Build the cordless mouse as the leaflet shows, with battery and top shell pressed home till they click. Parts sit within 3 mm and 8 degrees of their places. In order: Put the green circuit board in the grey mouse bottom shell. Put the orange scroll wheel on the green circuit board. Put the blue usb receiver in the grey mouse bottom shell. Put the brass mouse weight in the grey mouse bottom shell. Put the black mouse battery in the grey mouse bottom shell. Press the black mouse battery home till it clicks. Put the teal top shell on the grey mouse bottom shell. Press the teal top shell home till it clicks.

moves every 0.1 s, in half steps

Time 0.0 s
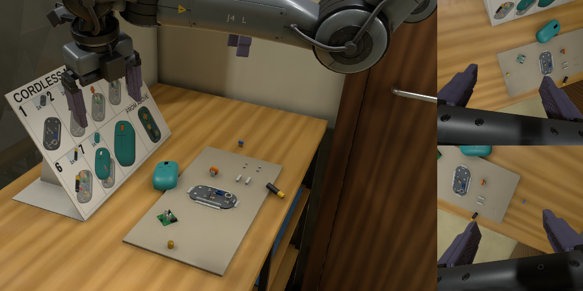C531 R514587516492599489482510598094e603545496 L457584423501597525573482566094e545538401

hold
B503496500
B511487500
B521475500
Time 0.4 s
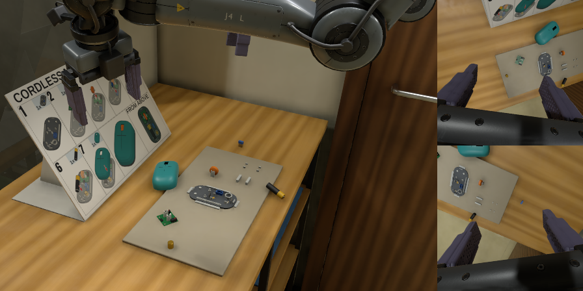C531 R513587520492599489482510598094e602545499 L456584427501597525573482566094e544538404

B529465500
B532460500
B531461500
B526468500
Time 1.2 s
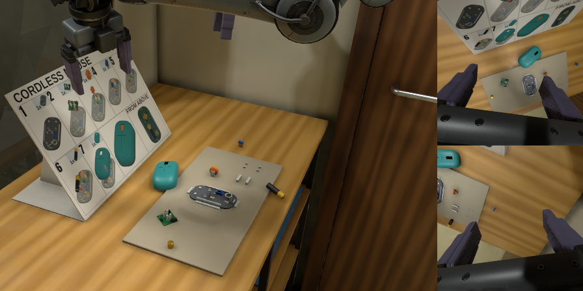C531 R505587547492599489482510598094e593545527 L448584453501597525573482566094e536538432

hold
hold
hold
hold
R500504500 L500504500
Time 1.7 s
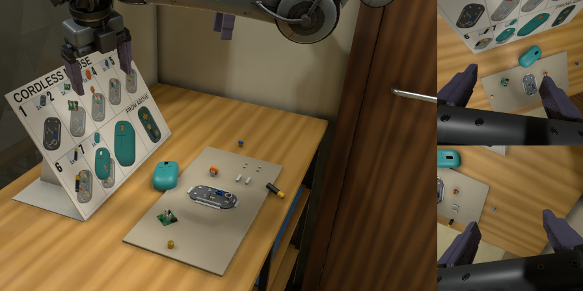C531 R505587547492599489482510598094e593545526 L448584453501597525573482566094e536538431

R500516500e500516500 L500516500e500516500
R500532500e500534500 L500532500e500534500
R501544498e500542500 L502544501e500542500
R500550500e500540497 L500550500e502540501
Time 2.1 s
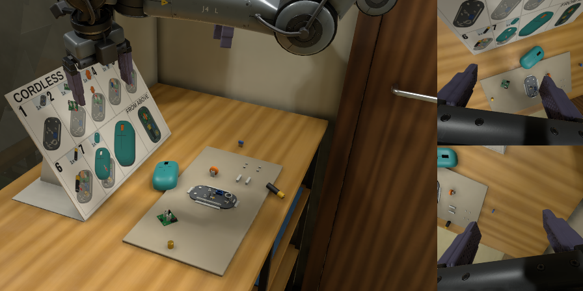C531 R505594547492599489482510598094e593551526 L448591453501597525573482566094e536544431

R500546500e500540497 L500546500e502538501
R500540500e500540500 L500540500e500540500
R500534500e499540502 L500534500e498540499
R500524500e499538504 L500524500e500538497
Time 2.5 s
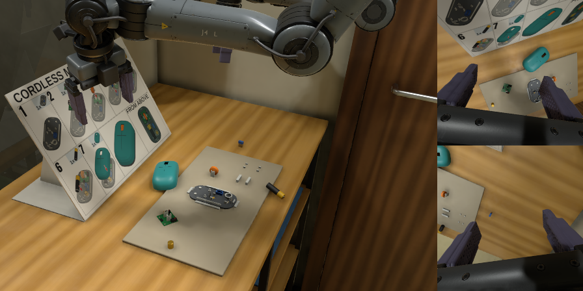C531 R505603547492599489482510598094e594560526 L448600453501597525573482566094e536553432

hold
hold
hold
hold
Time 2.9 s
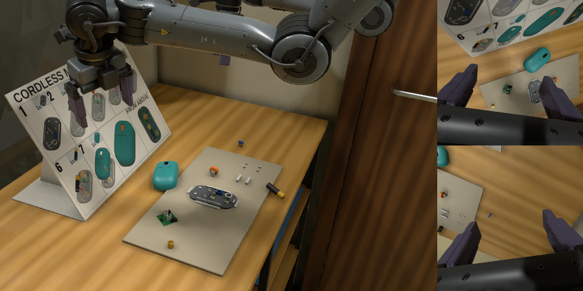C531 R505604547492599489482509598094e593563526 L448601453501597525573482566094e536555431

hold
R502496504 L504502498499506504460
R504486511 L511508496497516510460
R510472523 L523522490494532518460
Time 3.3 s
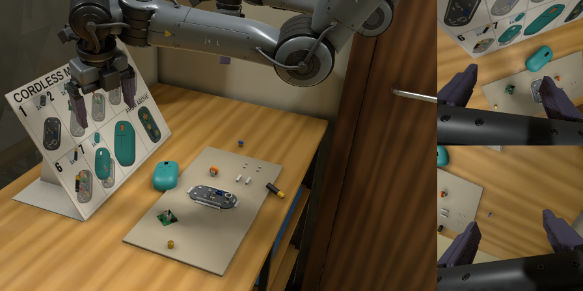C531 R506603548492599489482510598094e594563527 L449602453498597524577486562094e538557431

R514458534 L534538486489550527500
R516452538 L542552482485562532500
R516452538 L546564480481568531460
R513462528 L546568480479570527462
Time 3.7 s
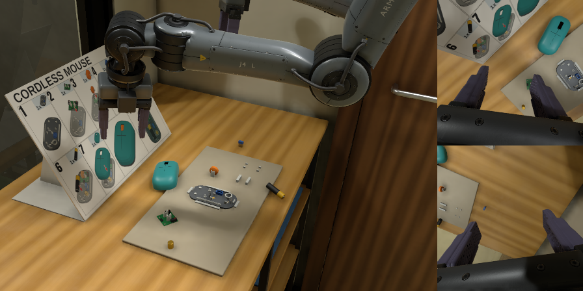C531 R509593556492599489482510598094e594562533 L458613449486598516597511521057e554563426

R508476519 L546568480478572518500
R504490508 L547570479477572510500
L547570479478572503500
R500500500 L549570480481574495500
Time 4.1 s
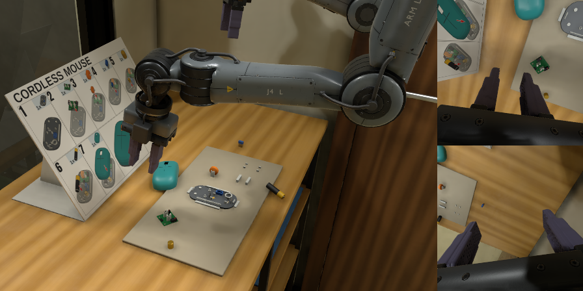C531 R510589558492599489482510598094e594562534 L468628445484598508591518463033e564566415

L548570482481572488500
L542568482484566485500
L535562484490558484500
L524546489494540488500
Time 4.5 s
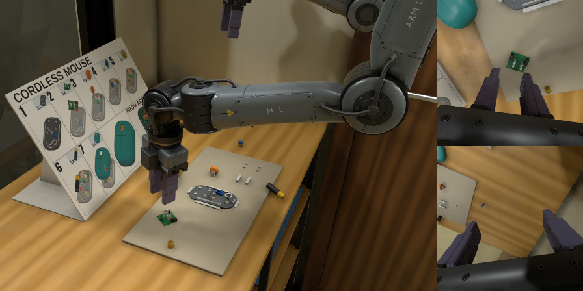C531 R510589558492599489482510598094e594562534 L478644441497600501562503421033e562566410

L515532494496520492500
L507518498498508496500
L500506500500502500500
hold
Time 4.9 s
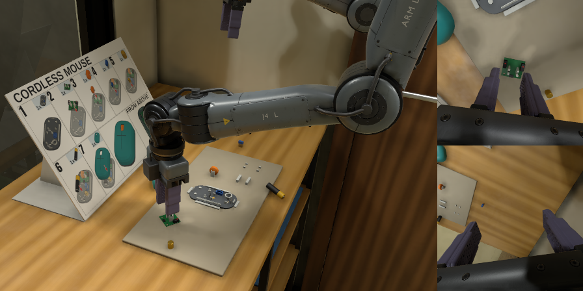C531 R510589558492599489482510598094e594562534 L480648440500600500553500415033e560566409

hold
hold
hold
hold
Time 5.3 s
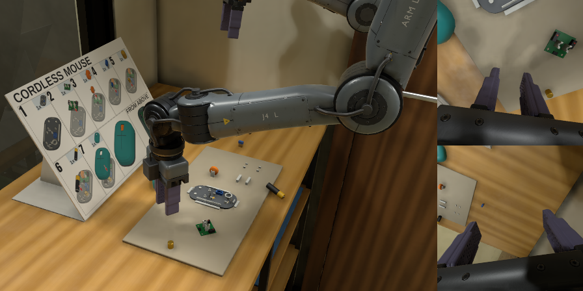C531 R510589558492599489482510598094e594562534 L480648440500600500554500416033e560566409

L511494496500502500500
L526488493500506500500
L551488484500514500500
L569490478500520500500
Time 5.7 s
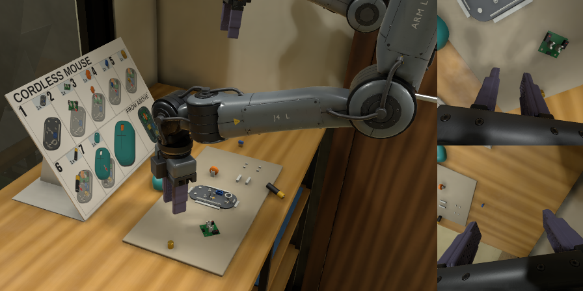C531 R510589558492599489482510598094e594562534 L485646438500600500549500413033e567567407

L575502473500520500500
L568512475500518500500e553498465
L545516485500512500500
L522516492500506500500
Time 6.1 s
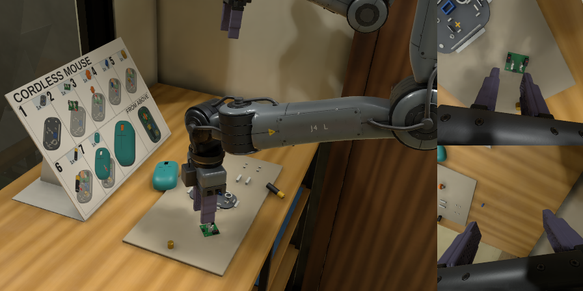C531 R510589558492599489482510598094e594562534 L500648433500600500537500407033e579567400

L507510498
hold
hold
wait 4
L502500501
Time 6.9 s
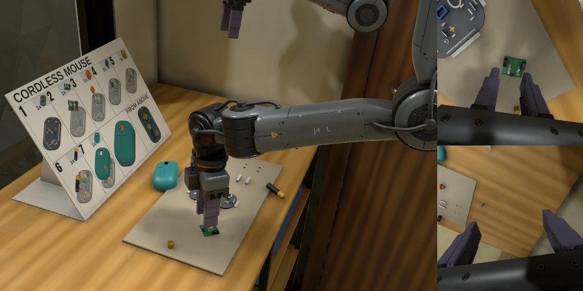C531 R510589558492599489482510598094e594562534 L501649433500600500536500407033e579566399

L503502500500502500500
L507502498
L510504497500502500500
L508510499
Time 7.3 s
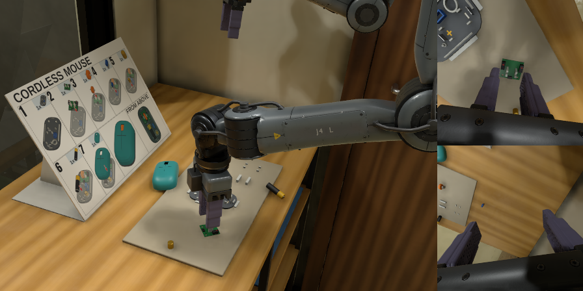C531 R510589558492599489482510598094e594562534 L502650432500600500535500406033e580566398

L504514498500502500500
L501516498
L500514500
L500510500
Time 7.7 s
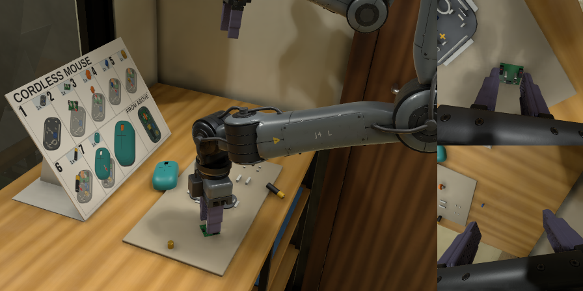C531 R510589558492599489482510598094e594562534 L502653432500600500534500406033e579566398

L500506500
hold
hold
L500500500500500500481
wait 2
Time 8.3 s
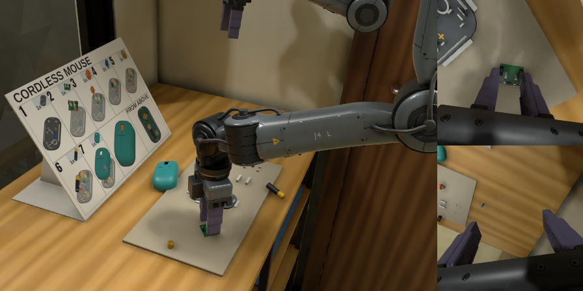C531 R510589558492599489482510598094e594562534 L502654432500600500534500406033e579566397

hold
hold
hold
hold
L500500500501500498496
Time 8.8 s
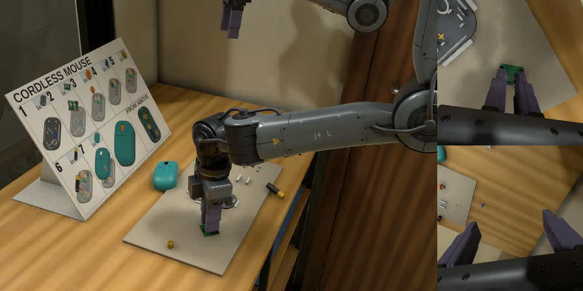C531 R510589558492599489482510598094e594562534 L502654432500600500534500406017e579566397

hold
hold
L500492500
L500482500499502502500
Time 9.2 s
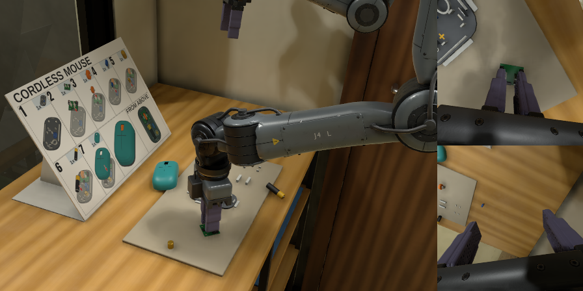C531 R510589558492599489482510598094e594562534 L502653432500600500534500406017e579566398

L500474503499512502500
L499470507500524503500
L497478513503542505500
L496492518503558510500
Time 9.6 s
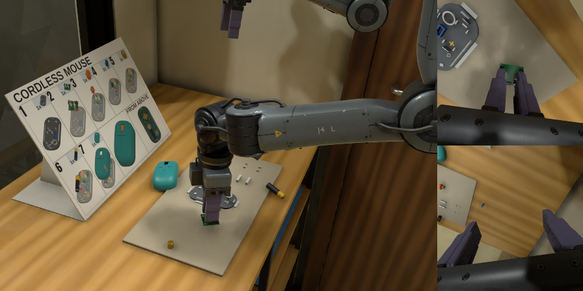C531 R510589558492599489482510598094e594562534 L502647434498600501515502401017e580566396

L495498519502568514500
L495500519502574517500
L497500520501576518500
L495498522498576522500
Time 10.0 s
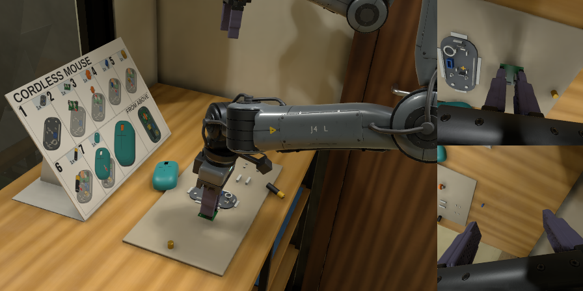C531 R510589558492599489482510598094e594562534 L501647438487599506460500408017e573563383

L495500522497576523500
L497500520495574522500
L497500523491572521500
L497500523488572521500
